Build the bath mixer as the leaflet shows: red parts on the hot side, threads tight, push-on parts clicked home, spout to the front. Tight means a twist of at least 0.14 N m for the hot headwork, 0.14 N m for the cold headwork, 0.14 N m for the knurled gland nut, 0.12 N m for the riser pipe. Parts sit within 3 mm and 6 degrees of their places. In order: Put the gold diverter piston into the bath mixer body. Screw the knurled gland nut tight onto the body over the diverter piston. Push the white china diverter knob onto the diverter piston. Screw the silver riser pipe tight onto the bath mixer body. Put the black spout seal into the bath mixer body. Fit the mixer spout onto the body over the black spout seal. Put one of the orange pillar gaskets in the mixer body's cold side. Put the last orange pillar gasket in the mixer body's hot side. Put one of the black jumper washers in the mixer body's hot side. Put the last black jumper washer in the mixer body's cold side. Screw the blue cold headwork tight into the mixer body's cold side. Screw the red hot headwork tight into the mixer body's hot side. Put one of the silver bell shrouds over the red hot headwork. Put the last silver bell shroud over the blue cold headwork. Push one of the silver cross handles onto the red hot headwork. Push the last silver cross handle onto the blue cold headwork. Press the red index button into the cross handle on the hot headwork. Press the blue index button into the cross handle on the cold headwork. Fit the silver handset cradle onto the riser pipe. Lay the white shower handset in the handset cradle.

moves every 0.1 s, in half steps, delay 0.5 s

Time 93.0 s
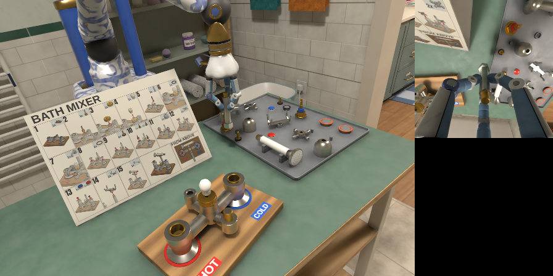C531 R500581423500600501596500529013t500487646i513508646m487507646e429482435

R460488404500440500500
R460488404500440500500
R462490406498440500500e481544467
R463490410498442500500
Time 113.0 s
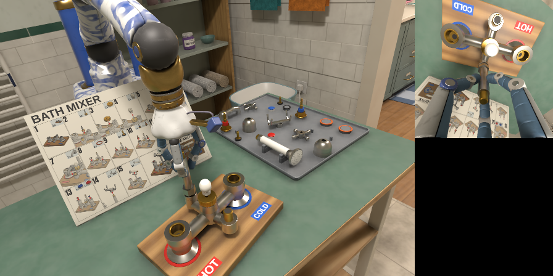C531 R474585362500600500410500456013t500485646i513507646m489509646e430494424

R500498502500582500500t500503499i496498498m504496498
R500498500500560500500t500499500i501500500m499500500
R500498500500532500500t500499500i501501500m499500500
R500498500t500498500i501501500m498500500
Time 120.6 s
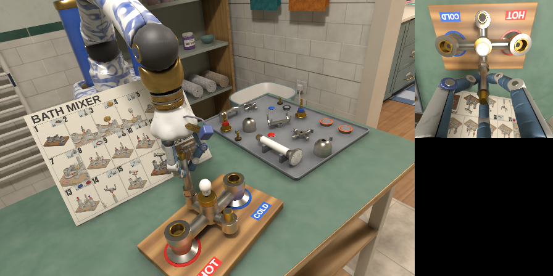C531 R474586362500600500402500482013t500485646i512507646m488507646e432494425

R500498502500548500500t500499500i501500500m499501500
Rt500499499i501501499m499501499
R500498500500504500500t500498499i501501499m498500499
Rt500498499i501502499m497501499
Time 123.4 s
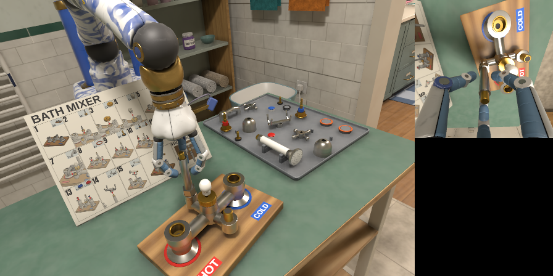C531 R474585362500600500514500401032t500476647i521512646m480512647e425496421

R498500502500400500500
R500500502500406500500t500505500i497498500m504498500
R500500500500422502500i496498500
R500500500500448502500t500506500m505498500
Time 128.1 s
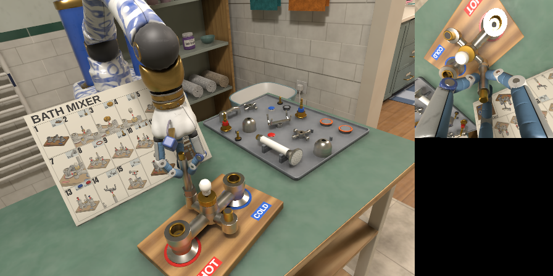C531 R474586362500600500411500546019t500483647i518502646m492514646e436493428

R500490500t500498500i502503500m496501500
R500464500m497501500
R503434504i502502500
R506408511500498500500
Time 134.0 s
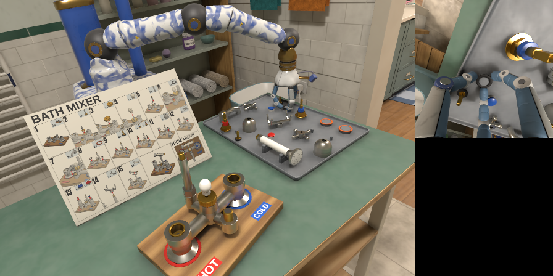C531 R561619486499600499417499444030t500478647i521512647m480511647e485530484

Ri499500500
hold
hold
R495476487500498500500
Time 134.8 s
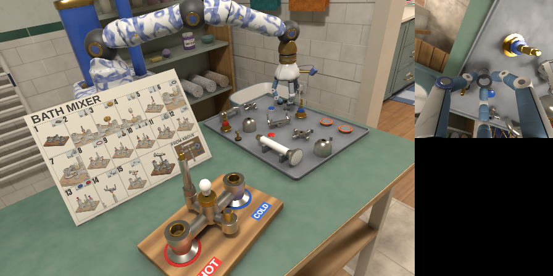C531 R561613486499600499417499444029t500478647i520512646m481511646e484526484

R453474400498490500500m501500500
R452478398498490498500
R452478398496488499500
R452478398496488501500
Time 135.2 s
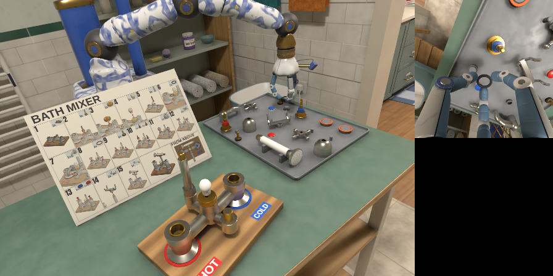C531 R557605477501600499419500441029t500478647i520512646m481511646e481516479

R452478398496490501500i499499500
R452480398496490499500e460478447
R452480398496490499500
R452478396498490500500
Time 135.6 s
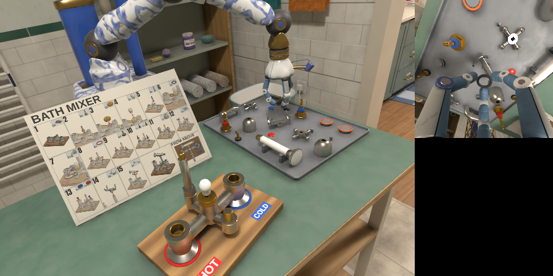C531 R547600455502600497424500435029t500478647i520512647m481511647e473503466

R452478396498490500500
R452480398496490501500
R452480398496490499500
R452478398496490499500
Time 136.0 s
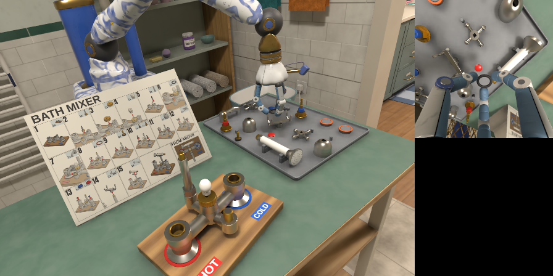C531 R536595433504600494430498429029t500478647i520512647m481511647e465496456

R452478396496490499500
R452480396496488499500
R452480398496488499500
R452478398496490499500
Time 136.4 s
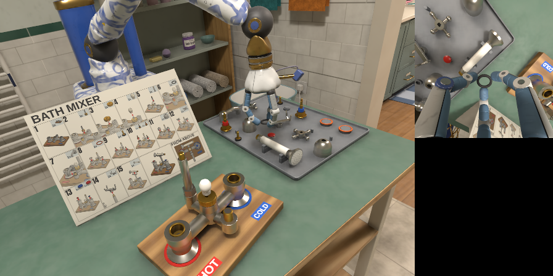C531 R526591410504600493436497423029t500478647i520512647m481511647e457494446

R452480398496490501500e471526457
R452480396494490501500e472532455
R452482398494490499500e477536460
R452490398496490499500
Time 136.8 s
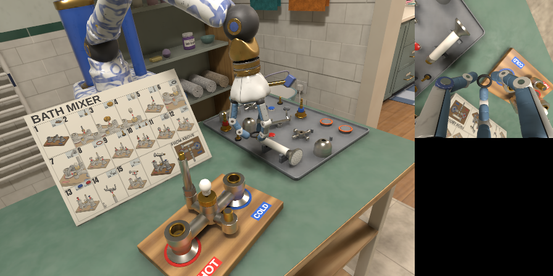C531 R515586388506599491443496418029t500478647i520512647m481511647e449494437

R453506402496490499500
R460540414496492499500
R471568439496494499500
R487574468
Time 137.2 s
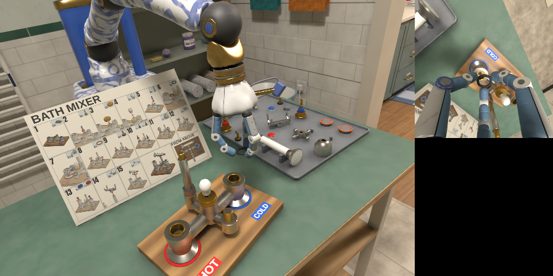C531 R504581365507599488449494414029t500478647i520512647m481511647e443499428

R498560490
R502532500498500500500
R500512502
hold
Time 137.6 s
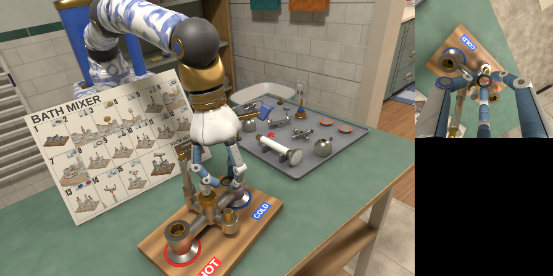C531 R495586346509599487455493411029t500478647i520512647m481511647e441513419

hold
hold
hold
R500504500
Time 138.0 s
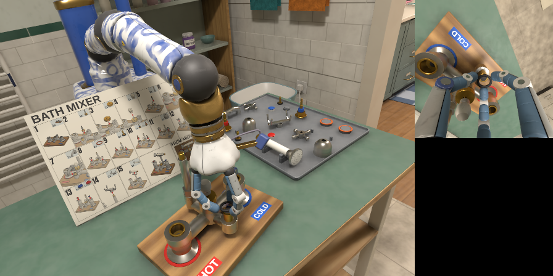C531 R494597343509599486456492411029t500478647i520512647m481511647e441522417

R500508500
R500508500
R500506500
R500504500
hold
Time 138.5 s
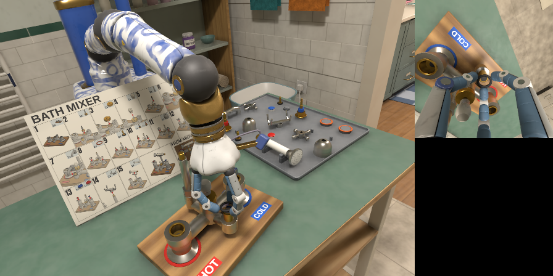C531 R494597343509599486456491411029t500478647i520512647m481511647e441521417

hold
hold
R500500500500500502500
R498502500
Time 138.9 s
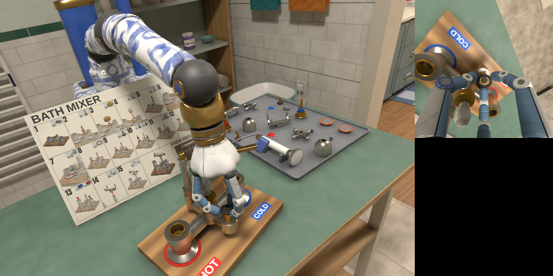C531 R494599343509599486456491411029t500478647i520512647m481511647e441522416

hold
hold
R500502500
R500506500
R500508500
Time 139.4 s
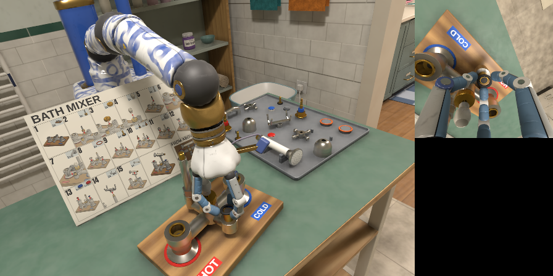C531 R494599343508599486456491411029t500478647i520512647m481511647e441523417

R500506500
hold
hold
hold
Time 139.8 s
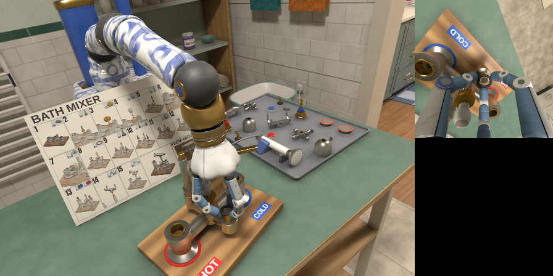C531 R494599343508599486456491411029t500478647i520512647m481511647e441523416

R500504500
R500508500
hold
R500504500
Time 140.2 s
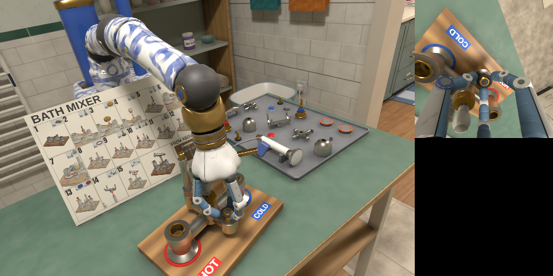C531 R494601343508599486456491411029t500478647i520512647m481511647e442524416

hold
R500502500
hold
R498500500
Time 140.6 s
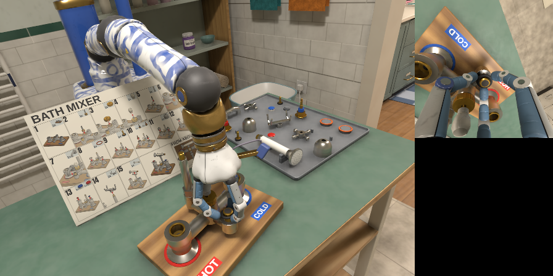C531 R494602343508599486456491411029t500478647i520512647m481511647e442525416

hold
hold
hold
Ri499500500
Rt500499500i501500500m499500500
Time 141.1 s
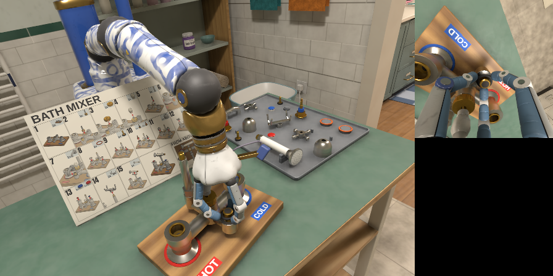C531 R494602343508599486456491411029t500478647i520512647m481511647e442525416

Rt500498500i501501500m498501500
Rt500497500i502501500
Rt500497500i502502500m497502500
Ri502501500
Ri500500499
hold
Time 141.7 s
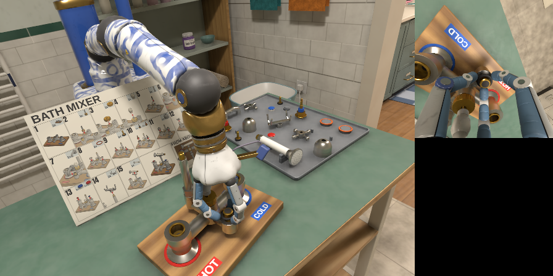C531 R494602343508599486456491411030t500478647i521512647m481511647e442525416

hold
hold
hold
Rt500496500i503502500m497502500
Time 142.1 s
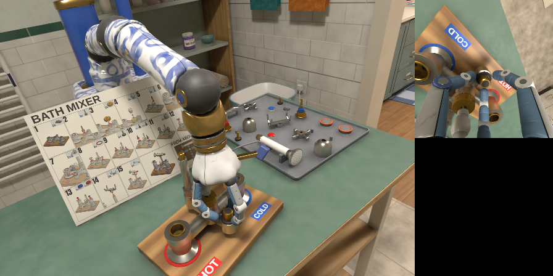C531 R494602343508599486456491411036t500474647i523513647m478513647e442525416

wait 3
R500484500
R500456500
R500426508500496500500
R500400518500492502500
R500398541500482502500
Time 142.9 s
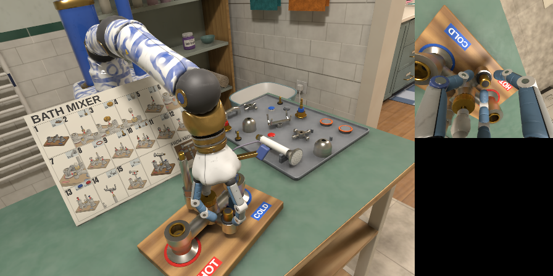C531 R494602343508599486456491411043t500471647i525515646m475515647e442525416

R503422573501466504500
R503454602501452506500e459394537
R502488618501446506500
R503512624503442504500
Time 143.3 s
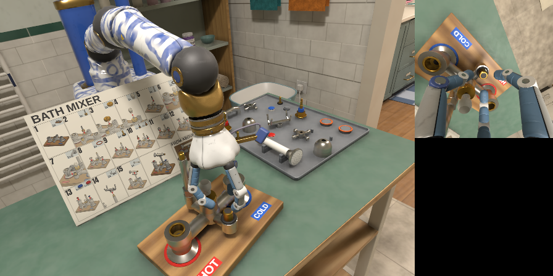C531 R494591344508599486458491410043t500470647i525515646m475515647e441520417

R504522626503440504500
R502524626501442504500
R501526624501442504500
R504526626503440504500
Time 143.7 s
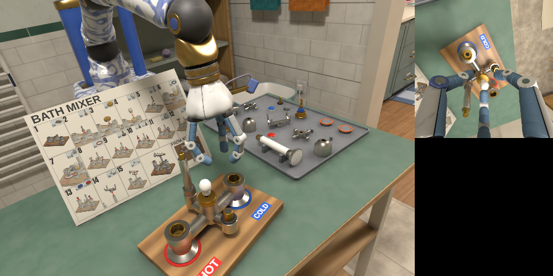C531 R495577361509599488484489402043t500470647i525515646m475515647e435498424

R503526624502442502500e488478521
R504526626500442502500e492480520
R504524626500440502500
R504526626500440500500
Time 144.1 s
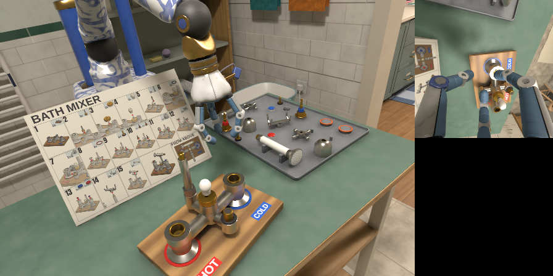C531 R495581388511599491527489405043t500470647i525515646m475515647e429484433

R503526624500442498500
R503524624500442498500
R503524624500442498500
R503526624498442498500
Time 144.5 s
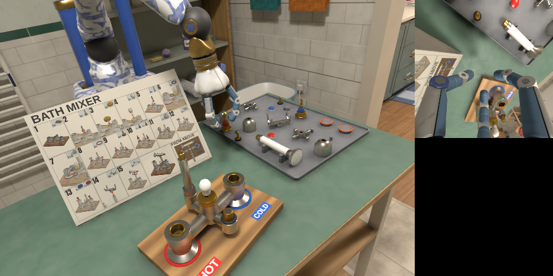C531 R496587415512599496565489425043t500470647i525515646m475515647e426477439

R501528624498442498500e535504519
R502530618500446498500
R501534604499452496500
R502540579499462496500
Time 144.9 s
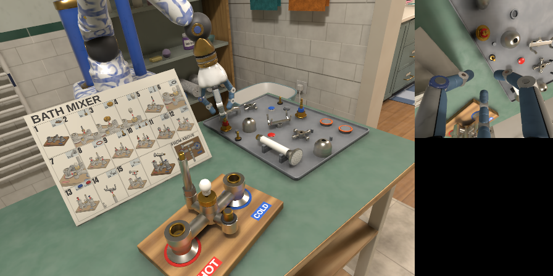C531 R497592442514599500591487461043t500470647i525515646m475515647e429474444

R500546551500476498500
R501536522500490500500
R499516506
hold
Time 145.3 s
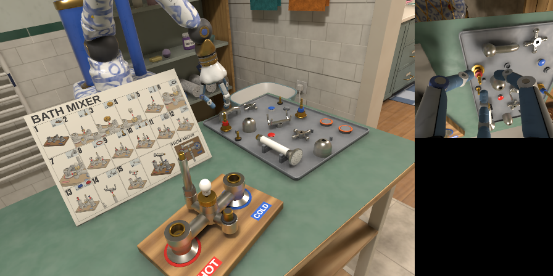C531 R498599468515599504599485501043t500470647i525515646m475515647e437475449

hold
R500500500
R500506500
R500518500500498498500
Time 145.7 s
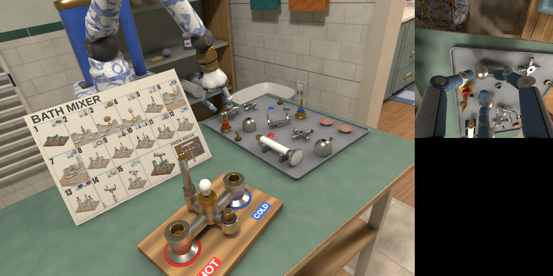C531 R498607477515599506597484516043t500470647i525515646m475515647e446478454

R500530502
R500536502
R500534500
R500526500500500500500
R500516500
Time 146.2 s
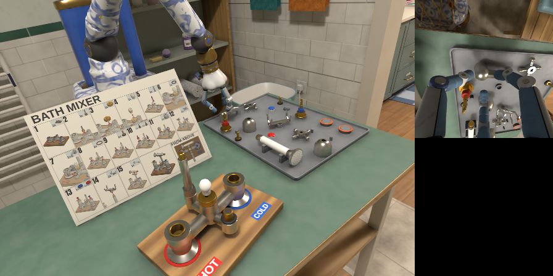C531 R498607477515599506597484516043t500470647i525515646m475515647e447478454

hold
hold
hold
Rt500506500i496498500m504497500
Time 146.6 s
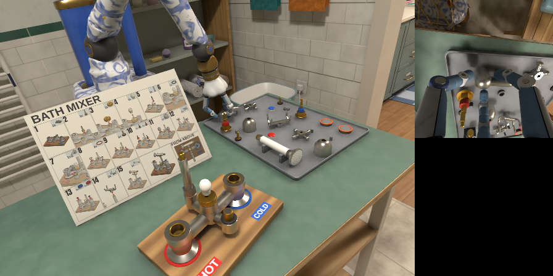C531 R498615477516599506597483517043t500470647i525515646m475515647e453482457

hold
Ri496498500m504497500
Rt500506500i496498500m505497500
Rt500506500i496497500m505497500
Rt500500499i501500500m505497500
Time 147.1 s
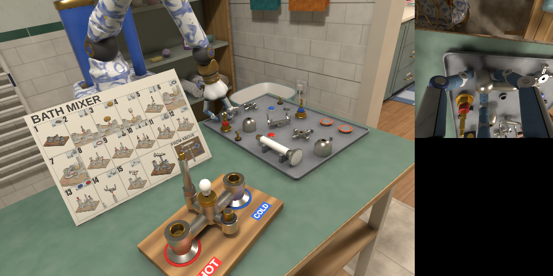C531 R498617477516599506597484517043t500470647i525515646m475515647e454483458

Rt500506497i494497497m507496496
Rt500515493i483491491m518490490
R500490500t500519492i479489489m521488488
R500472500t500519491i479489489m521487487
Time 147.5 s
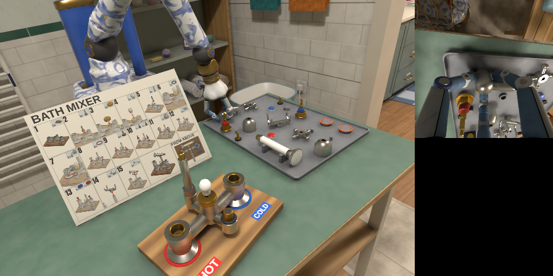C531 R498617477516599506597484517033t500476647i522513647m479512647e454483458

R500460500t500520490i478488487m524485485
R500458500t500522488i475487485m526483482
R500468500t500523488i474486484m528482481
R498484500
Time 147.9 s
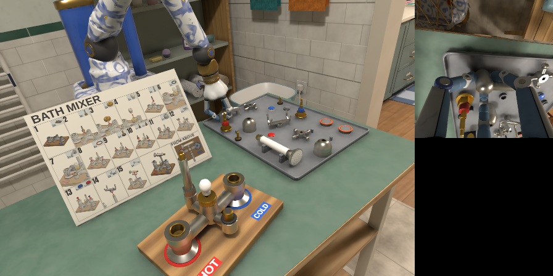C531 R498617477516599506597484517029t500478646i520511646m481511647e454483458

Rt500522489
R500498500
hold
R500484498
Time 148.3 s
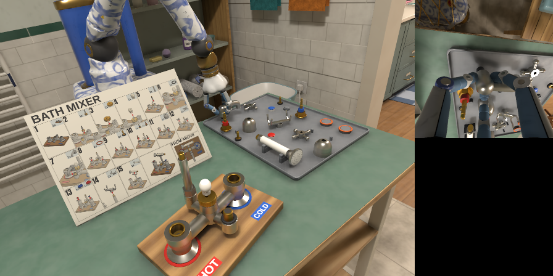C531 R498610477516599505597484517027t500479646i519511645m481511646e449479456

R501460494500502500500e468488482
R504444471500508500500e452484473
R507442433500518502500
R511454406500526502500
R513472395500530502500
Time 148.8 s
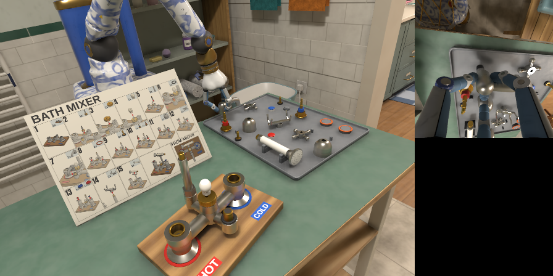C531 R498608477516599506597484517027t500480646i519511645m481511646e447478455

R514484389500532502500
R513488387500534500500i474487484m527481480
R511490387498534500500
R511490387498532500500
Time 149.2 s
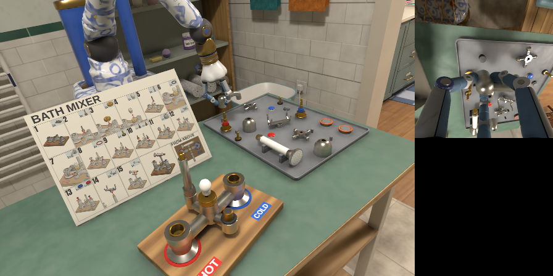C531 R499597470515599504598484511027t500480646i519511645m481511646e438475450

R512492389498532500500e495524466
R511492387498532500500
R509492388498532498500
R508490390498532498500
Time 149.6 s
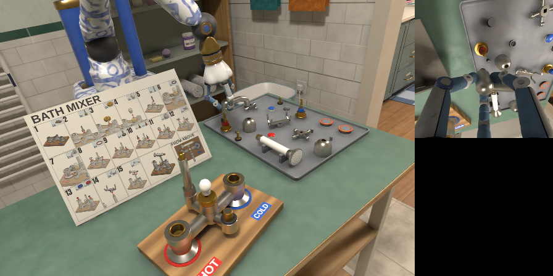C531 R502593447515599502598486487027t500480646i518511645m481511646e432477443

R503490389498534498500
R502490389498532498500
R499490386495532497500
R497492386495534497500
